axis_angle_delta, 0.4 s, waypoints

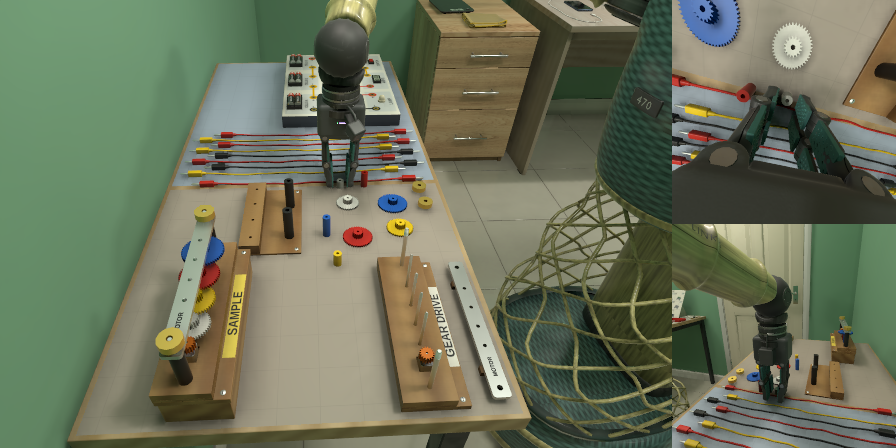R 682 -119 23, 0 0 -100, 99 -13 0, 25. Camera 817 577 499, -14 -75 -65, -98 18 1

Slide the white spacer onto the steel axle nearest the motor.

position: -0.1 0.0 -0.1; gripper: 0.1
